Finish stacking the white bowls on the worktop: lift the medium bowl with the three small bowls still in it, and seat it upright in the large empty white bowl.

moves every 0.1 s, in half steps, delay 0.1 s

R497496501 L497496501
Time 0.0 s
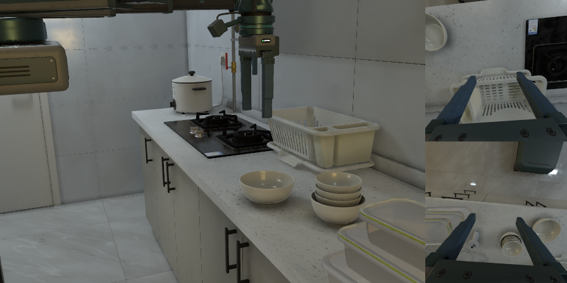C515 R519541458499600500467500594080e495478464 L541541629500600500467500594080e516478621

R507496504500494500500 L502496488500506500500
R523496512501484498500 L510496464499516497500
R543498520503470499500 L518496435499530497500
R560498527503460499500 L526496412499540497500
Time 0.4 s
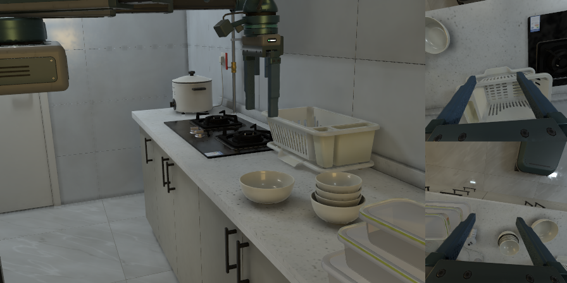C515 R523541460500600500459500591080e497478464 L543541624501600500475500597080e517478618

R572498531504452497500 L532496395499548497500
R576496535504448497500 L533496384497552496500
R576496535504446497500 L532496383497554496500
R575496537504446497500 L532496383497554496500
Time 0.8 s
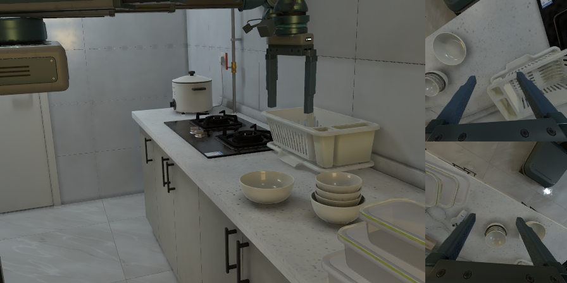C515 R539541467500600503429498570080e511478468 L550541601503600498511501599080e522478600

R575496537504446497500 L533496382497554496500
R575496537504446497500 L532496383497554496500
R575496537504446497500 L531496381497554496500
R574496536504446497500 L530496382497552496500
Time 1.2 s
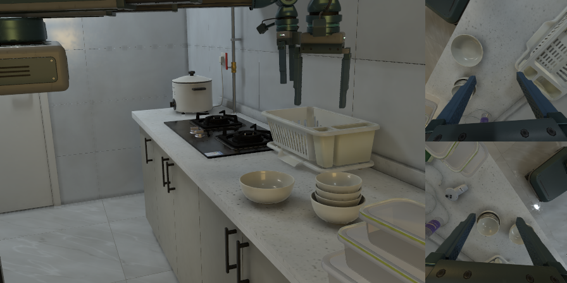C515 R556541475499600505407498536080e529478473 L557541576504600496550502587080e528478579

R572496535505446496500 L528496382497554496500
R570494534506446497500 L528496382496554495500
R567494535504448497500 L526494385496552495500
R566494534504450497500 L523496390497550496500
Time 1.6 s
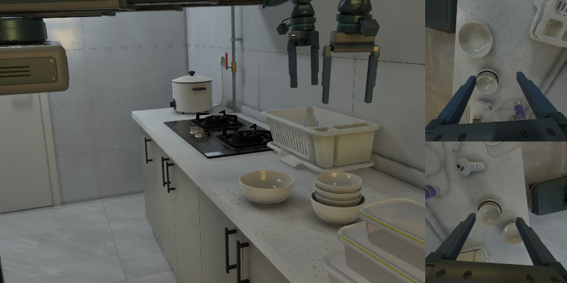C515 R572541483498600509400499496080e545478477 L564541549504600492580501560080e535478558

R553496528504458497500 L518496410499542497500
R539496520503468499500 L511496431499530497500
R522494514501480498500 L504494457498518499500
L501494485498508499500
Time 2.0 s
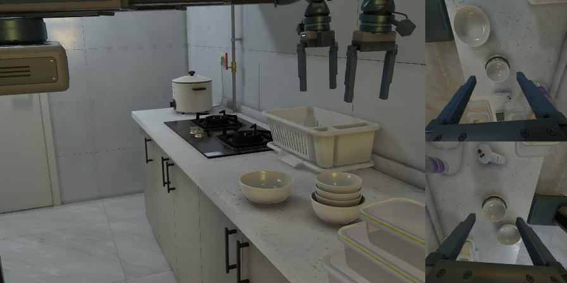C515 R583541488496599510405499468080e559478481 L568541531503600491594500535080e540478542

hold
R497494501
hold
R497498501 L497498501
R497506501e502512501 L497508501e502512501
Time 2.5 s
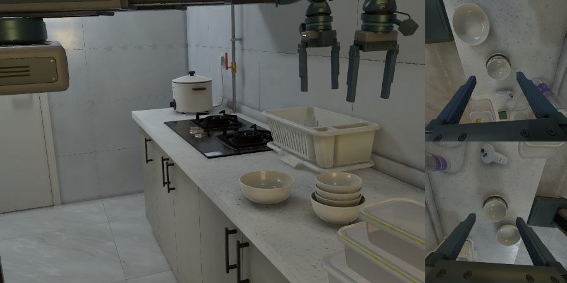C515 R583541488497599510406500466080e560478482 L569541530503599490594500533080e541478540

R497520501e503524499 L497520501e502524501
R497532501e503536499 L497532501e502536501
R497542501e502542501 L497542501e502542501
R497550501e501544503 L496550503e501544498
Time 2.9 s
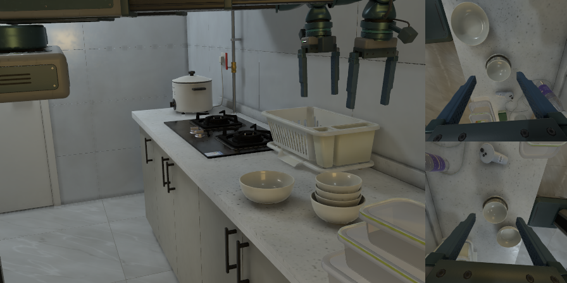C515 R583546488497599510406500467080e560483482 L569546530503599490594500533080e541483540

R497552501e503546504 L496554503e503546499
R496552503e501544503 L497554501e503544499
R496550503e502544501 L497552501e502544501
R497552501e502544501 L497554501e502544501
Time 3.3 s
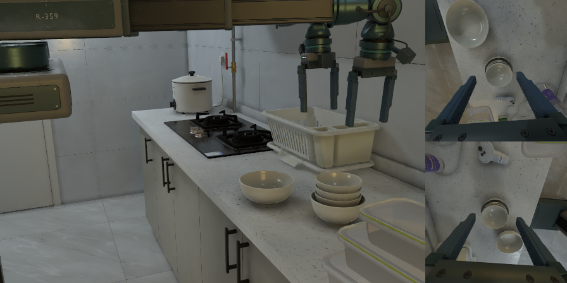C515 R583556488497600509406500467080e560493482 L569556530503600491594500533080e541493540

R497552501e502544501 L496552503e502544501
R497554501e502544501 L497554501e502544501
R497552501e502544501 L497552501e502544501
R497552501e502544501 L497552501e502544501
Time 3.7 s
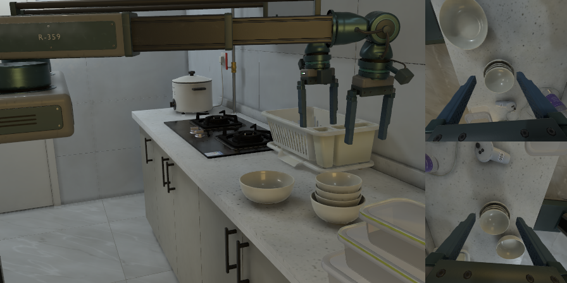C515 R583566488497600509406500467080e560503482 L569566530503600491594500533080e541503540

R497552501e502544501 L497552501e502544501
R497552501e502544501 L497552501e502544501
R497550501e502544501 L497552501e502544501
R497550501e502544501 L497550501e502544501
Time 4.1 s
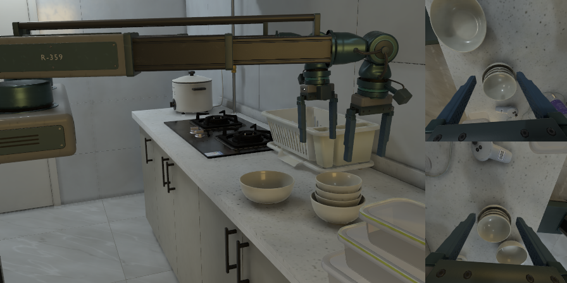C515 R583576488497600509406500467080e560513482 L569576530503600491594500533080e541513540

R497546501e503544499 L497546501e501544503
R499536502e503542499 L497536501e500542504
R499522502e503526499 L498522504e501526503
R496504503
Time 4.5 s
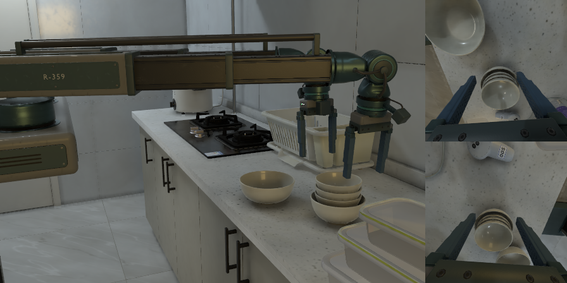C515 R583586488497599510406500467080e560523482 L568585530503599490594500533080e541523540

hold
hold
hold
hold
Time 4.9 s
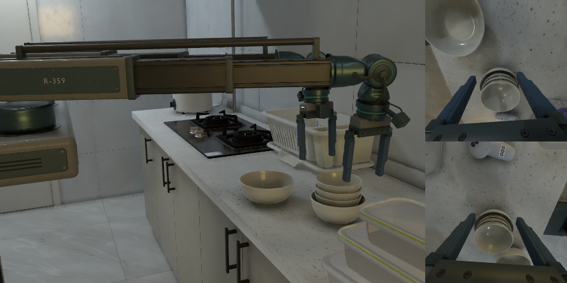C515 R583587488497599510406500467080e560524482 L569587530503599490594500533080e541524540

R497500501 L497500501
R497512501e503518499 L497512501e500518500
R497528501e503532499 L497530501e500532500
R499544502e504542502 L497544501e501542498
R499554502e503546504 L497554501e501546498
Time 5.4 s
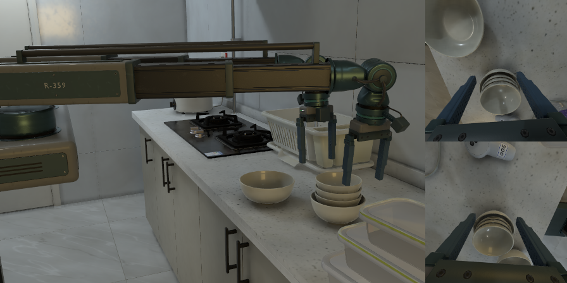C515 R583590488497599510406500467080e560527482 L568590530503599490594500533080e541527540

R497552501e501544503 L497554501e503544499
R497552501e502544501 L497554501e503544499
R497552501e502544501 L497552501e502544501
R497550501e502544501 L497552501e502544501
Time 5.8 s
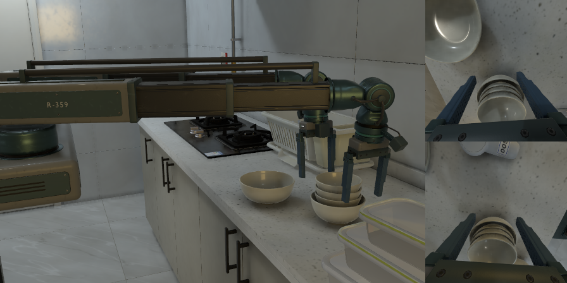C515 R583600488497600509406500467080e560538482 L568600530503600491594500533080e541538540

R497544501e503544499 L497544501e501544503
R497530501e504536497 L499530502e501536503
L499510502
hold
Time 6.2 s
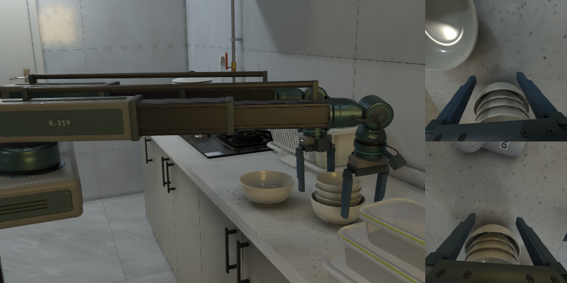C515 R583610488497599510406500467080e560547482 L569610530503599490594500533080e541547540

hold
hold
hold
R495496509500500500484 L502496492500500500484
R493496519 L504496484498500499500
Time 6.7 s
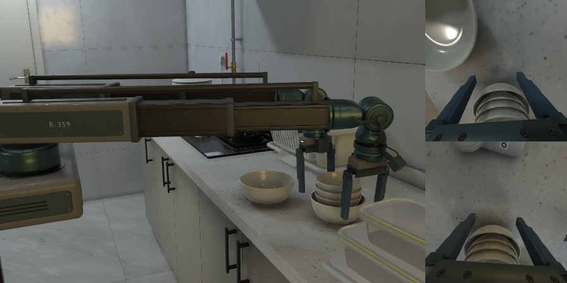C515 R583610488497599510406500467080e560547482 L569610530503599490594500533080e541547540

R491496522 L506496480
R491496522498500499500 L507496481
R493496519 L507496483
R493496519 L505496487
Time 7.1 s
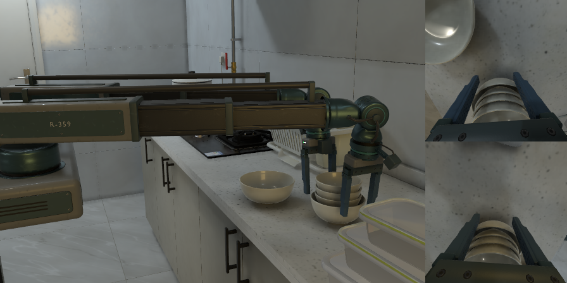C515 R582610492497599509406500467064e559547486 L570610526504599490594500533064e542547537

R493496514 L504496488
R493496514 L505496487
R492496516 L504496484
R493496519 L503496481
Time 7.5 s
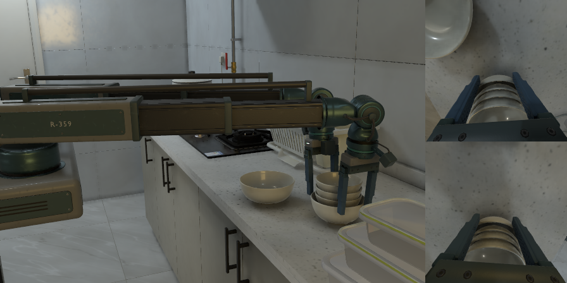C515 R581610494497600508406500467064e558547488 L571610525503599491594500534064e544547535

R492496520502498501500
L504496479
hold
hold
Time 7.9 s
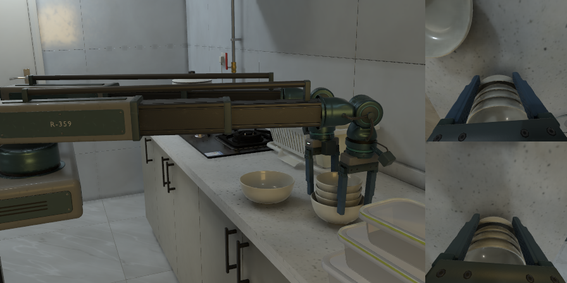C515 R581610494498600507405500468065e557547489 L571610525503600492594500534064e544547535

R492492520 L504492479495502497500
R492480520e500484509 L504480479e502484492
R492460520e500468509 L501460480e502468492
R489442521e501456507 L501442480e501456494
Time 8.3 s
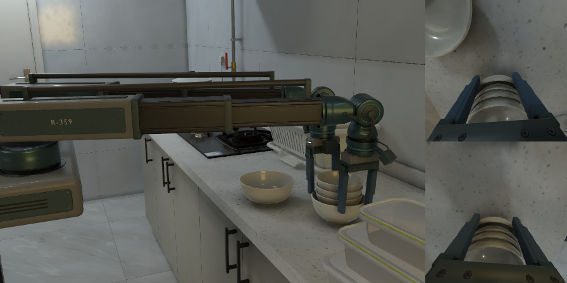C515 R582608494498600507405500468065e557546489 L572608525503600491594500534064e544546535

R490434519e502454505 L501434480e503454495
R490434519e502454505 L501434480e503454495
R490436519e501456507 L501436480e503456495
R492436520e501456507 L503436481e504456493
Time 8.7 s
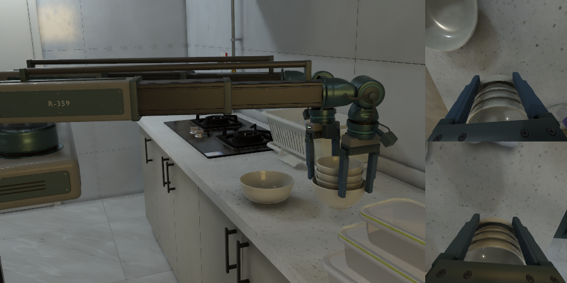C515 R581598494498600507405500468065e557536488 L572597525503600491594500534064e544536535

R492442520e502456510 L503442481e505456491
R490458519e501464512 L503458481e506464489
R490476519 L501476480
hold
